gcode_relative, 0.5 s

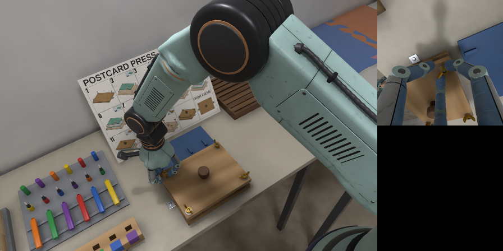R 459 269 851, -1 0 -100, 67 -74 0, 22, tips 0 -19 147, 17 8 147, -17 11 147. Base. Camera 0 334 1559, 63 -22 -75, -42 -90 -8

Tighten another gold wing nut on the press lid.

G91 G1 X2.1 Y2.1 Z-0.1 A-0.1 B-0.1 C-17.3 S23.4
M100 (index) 0.1 1.0 0.0
M100 (middle) 1.1 -2.1 -1.3
